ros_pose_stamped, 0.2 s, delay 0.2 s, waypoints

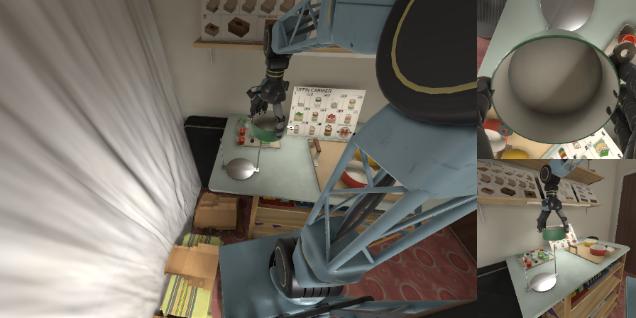R 556 -33 305, 1 -1 -100, 98 22 1, 145, tips 0 -86 176, 30 74 179, 0 82 178, -30 80 178. Base. Camera 17 190 696, 66 -12 -74, -18 -98 0
pose: {position: {x: 0.5560, y: -0.0326, z: 0.3045}, orientation: {x: 0.624, y: 0.781, z: -0.001, w: 0.009}}
gripper: {position: 0.1448}
thumb: {thumb_x: 0.0000, thumb_y: -0.0862, thumb_z: 0.1763}
index: {index_x: 0.0303, index_y: 0.0742, index_z: 0.1786}
middle: {middle_x: 0.0000, middle_y: 0.0819, middle_z: 0.1783}
ring: {ring_x: -0.0303, ring_y: 0.0798, ring_z: 0.1781}
base: {forward: 0.0000, left: 0.0000, turn_left: 0.000}

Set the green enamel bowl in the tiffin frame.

pose: {position: {x: 0.5475, y: 0.0626, z: 0.2933}, orientation: {x: 0.505, y: 0.863, z: 0.003, w: 0.004}}
gripper: {position: 0.1298}
thumb: {thumb_x: 0.0000, thumb_y: -0.0762, thumb_z: 0.1793}
index: {index_x: 0.0303, index_y: 0.0731, index_z: 0.1787}
middle: {middle_x: 0.0000, middle_y: 0.0734, middle_z: 0.1805}
ring: {ring_x: -0.0303, ring_y: 0.0699, ring_z: 0.1801}
base: {forward: -0.0001, left: 0.0000, turn_left: 0.000}
